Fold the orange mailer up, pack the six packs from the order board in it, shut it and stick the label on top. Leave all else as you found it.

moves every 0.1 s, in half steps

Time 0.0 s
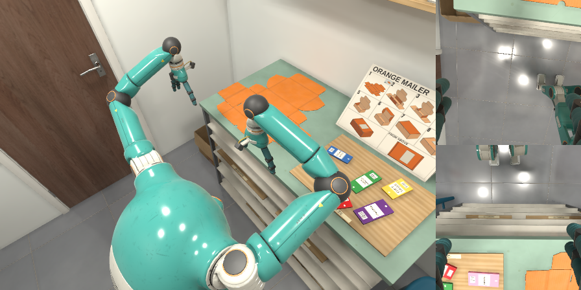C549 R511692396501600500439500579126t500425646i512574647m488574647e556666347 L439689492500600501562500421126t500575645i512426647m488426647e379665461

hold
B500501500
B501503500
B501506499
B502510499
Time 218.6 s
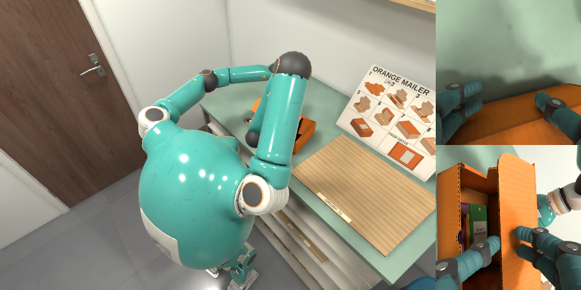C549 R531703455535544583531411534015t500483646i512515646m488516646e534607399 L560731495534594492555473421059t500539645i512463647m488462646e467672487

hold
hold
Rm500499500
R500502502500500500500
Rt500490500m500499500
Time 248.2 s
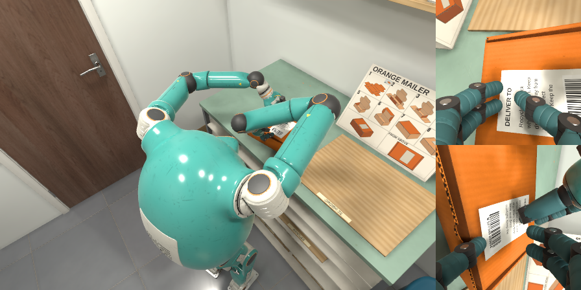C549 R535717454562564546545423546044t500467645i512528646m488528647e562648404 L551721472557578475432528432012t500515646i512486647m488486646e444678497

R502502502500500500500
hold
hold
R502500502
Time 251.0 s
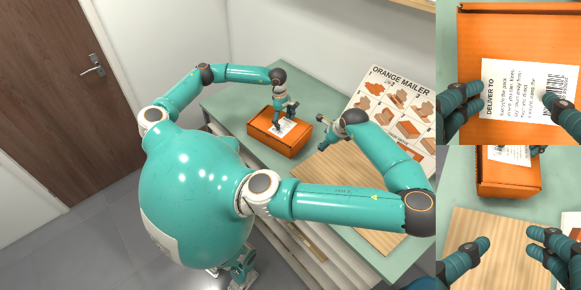C549 R575696414495587549565466568041t500470645i512528646m488528647e582636312 L547722469517598493430507429077t500555644i512460647m488462647e465665489

L484504486497498504500t500526495
R502500500 L486504486499500504500t500497502m500487500
L486504486501500506500t500484504m500491499
L488504489503500506500t500483504m500494499
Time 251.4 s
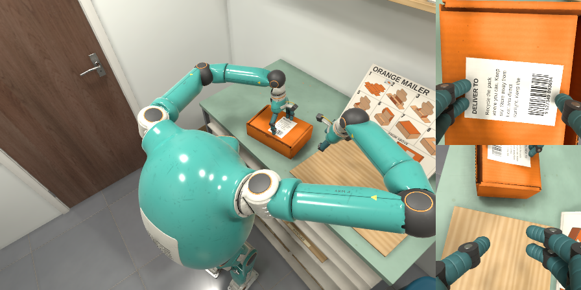C549 R575696414495587549565466568041t500470645i512528646m488528647e582636312 L544722466514599493431505428094t500559644i512450647m488446646e464664489

L493502493
Lt500495501m500500501
Lt500498501m500502501
L504496499500500502500t500495501i500504500m500507501
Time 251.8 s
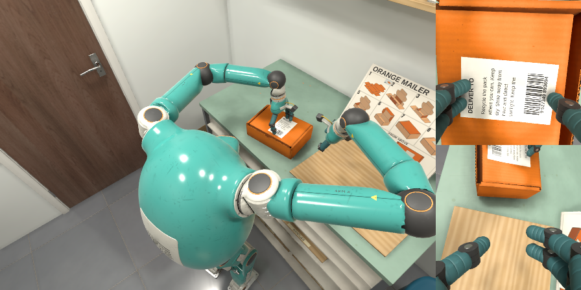C549 R575696414495587549565466568041t500470645i512528646m488528647e582636312 L544722465513599494431505428089t500553645i512450647m488445646e464664489

L507486495501500504500
L514482486503500506500t500495500i500504500m500506500
L523490475507500509500t500502500i500497500m500500499
L523506475510500511500m500499500
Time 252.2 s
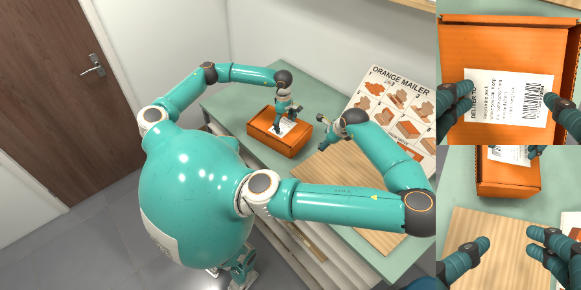C549 R575696414495587549565466568041t500470645i512528646m488528647e582636312 L547720462508600497430503428082t500550646i512452647m488450646e470661486

L516518484
L505520495
hold
hold
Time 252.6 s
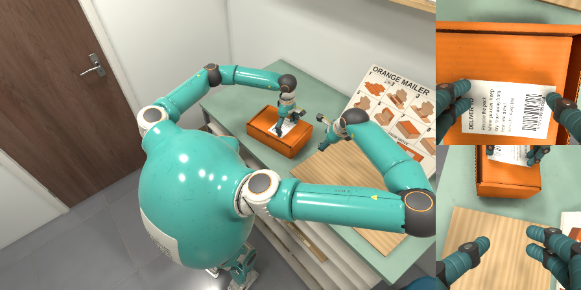C549 R575696414495587549565466568041t500470645i512528646m488528647e582636312 L549722460506600499430504428085t500552646i512450647m488449647e474662483

hold
L500506500t500495500i500503500m500503500
L500506500502498500500t500487500i500511500m500512500
L500506498502500498500i500511500m500512500
L500506500502500498500t500500499i500512500m500512500
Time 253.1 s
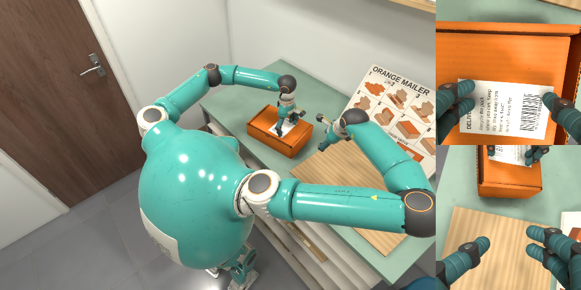C549 R575696414495587549565466568041t500470645i512528646m488528647e582636312 L548722460507600500430505428072t500545646i512457647m488457647e473662483

L500506502503500496500t500505500i500512500m500512500
L500506502505500495500i500512500m500512500
Li500512500m500512500
Li500512500m500512500
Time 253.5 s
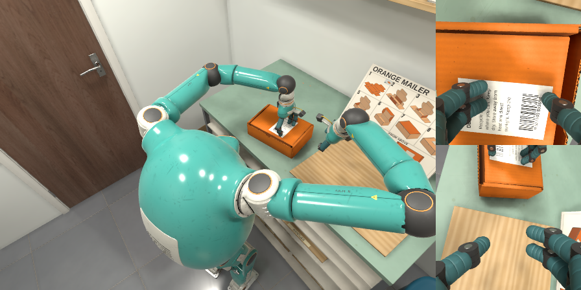C549 R575696414495587549565466568041t500470645i512528646m488528647e582636312 L549722460509600502431508428060t500547645i512470647m488470647e473662483

Lt500504500i500513500m500512500
L496506501i500513500m500512500
L489496508t500501500i500505500m500505500
L480486517t500485499i500508497m500508497
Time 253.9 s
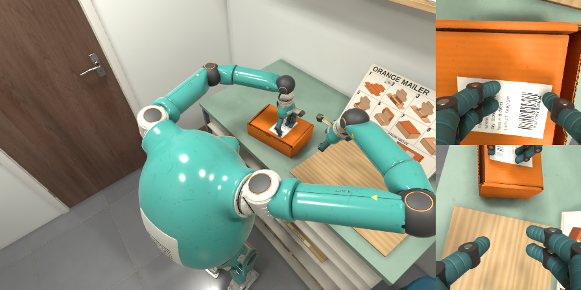C549 R575696414495587549565466568041t500470645i512528646m488528647e582636312 L548722461509600502431508428048t500548645i512484647m488483647e472662484

L468484531t500469495i500516492m500516493
L461494538t500461490i500523489m500523490
L470512530t500501501i500498503m500497503
L486522514t500506504i500491506m500492506
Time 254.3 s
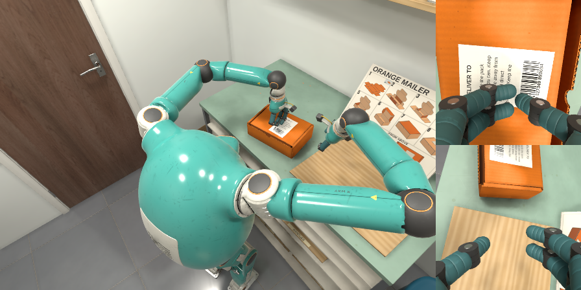C549 R575696414495587549565466568041t500470645i512528646m488528647e582636312 L541721468510599502431509428000t500516640i512500640m488499640e465661489

L497516504t500502505m500489506
Lt500491502
Lt500490501
Lt500495498i500504498m500504498
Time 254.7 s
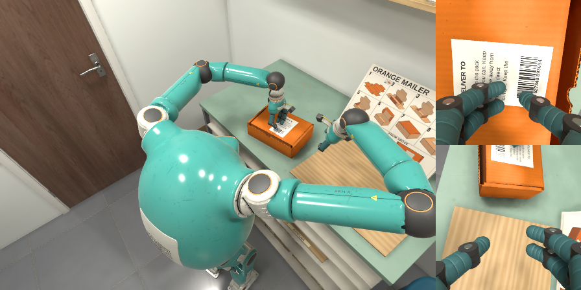C549 R575696414495587549565466568041t500470645i512528646m488528647e582636312 L540722468509600502431508429014t500519646i512489646m488488646e464661489

Lt500484492i500513494m500513494
Lt500481490i500516493m500516493
L502502502500500500500t500496498i500500499m500500499
L502500502498500502500t500526506i500471506m500470506
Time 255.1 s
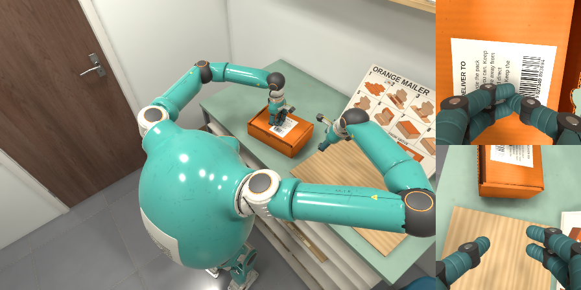C549 R575696414495587549565466568041t500470645i512528646m488528647e582636312 L540723468509600502431508428000t500507640i512498642m488498642e464662489

L504500501t500541506i500453505m500453505
L506500503496498503500t500540504i500459503m500459503
L504506503t500533500i500474499m500466498
L503508504498500502500t500524498m500485498
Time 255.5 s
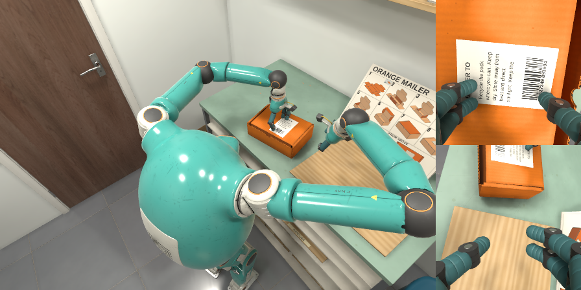C549 R575696414495587549565466568041t500470645i512528646m488528647e582636312 L542722469508600500431505428077t500548646i512454647m488453647e465662489

L503506504498500502500t500514498i500495499m500491498
L505504505t500501500
L504504503498500502500t500493501
Lm500498500
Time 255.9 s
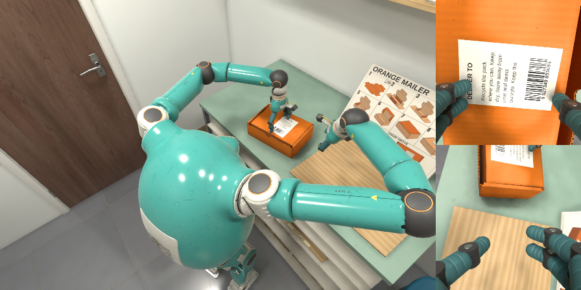C549 R575696414495587549565466568041t500470645i512528646m488528647e582636312 L542722469507600500431504428094t500559645i512451646m488446645e466662488

Lm500500501
L500500500t500498500i500497500m500501501
L500482500t500499500i500499500m500502501
L496458503t500496500i500503500m500506501
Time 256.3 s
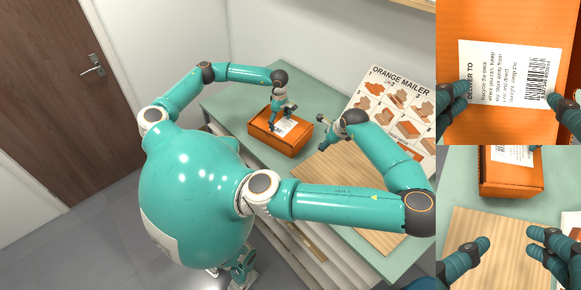C549 R575696414495587549565466568041t500470645i512528646m488528647e582636312 L542721469506600499431504428089t500553645i512449646m488445646e466662488

L478440515497500496500t500492501i500507501m500509501
L456440530497500492500t500490501i500508501m500510501
L437450545496500488500t500502500i500497500m500499500
L428460552496502486500
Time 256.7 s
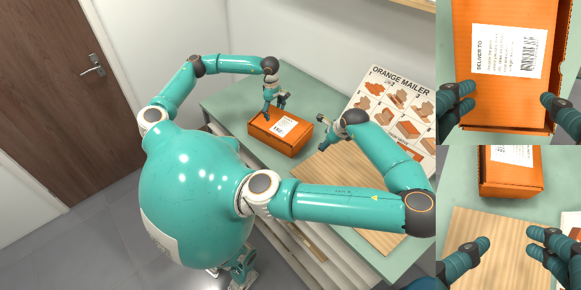C549 R575696414495587549565466568041t500470645i512528646m488528647e582636312 L536710474510599498431506428074t500545646i512455647m488454647e455656494

L424464552494502487500
L424464552494502485500
L424466552496502484500
L422466553496502486500t500501500
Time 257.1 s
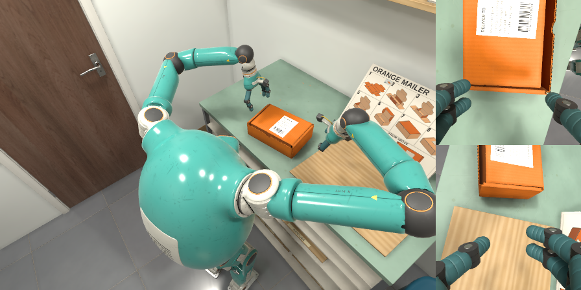C549 R575696414495587549565466568041t500470645i512528646m488528647e582636312 L518701486523597495431512429085t500551645i512449647m488449647e431654500

L424466552494502487500
L430468552494500489500
L443474542497500490500
L460480530497500492500
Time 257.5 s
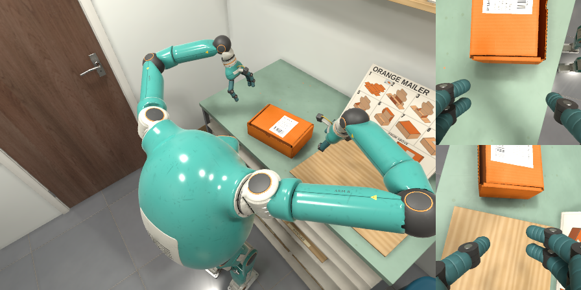C549 R575696414495587549565466568041t500470645i512528646m488528647e582636312 L503694497532594492432517429086t500552646i512449647m488449647e411653500

L480490515
L495496505
hold
L500500500500500500500
hold
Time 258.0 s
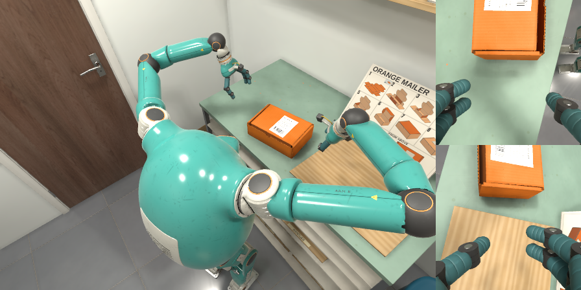C549 R575696414495587549565466568041t500470645i512528646m488528647e582636312 L501693499534594491432517429086t500552646i512449647m488449647e408653499

hold
hold
hold
hold
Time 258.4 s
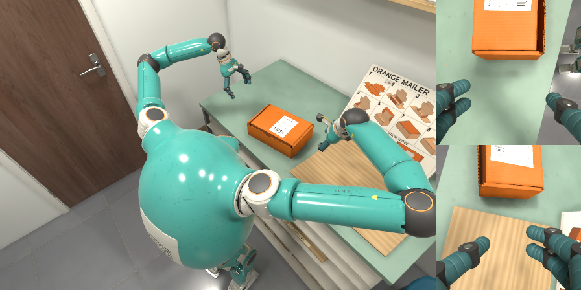C549 R575696414495587549565466568041t500470645i512528646m488528647e582636312 L500693499534594491432517429086t500552646i512449647m488449647e408653499

hold
hold
hold
hold
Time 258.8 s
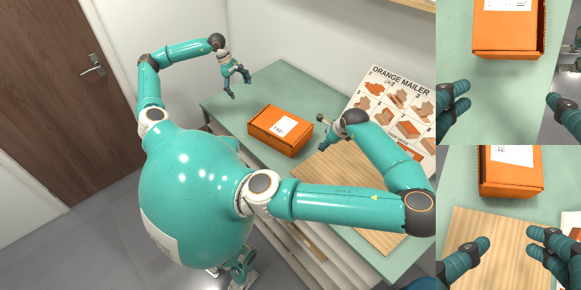C549 R575696414495587549565466568041t500470645i512528646m488528647e582636312 L500693499534594491432517429086t500552646i512449647m488449647e408653499

done
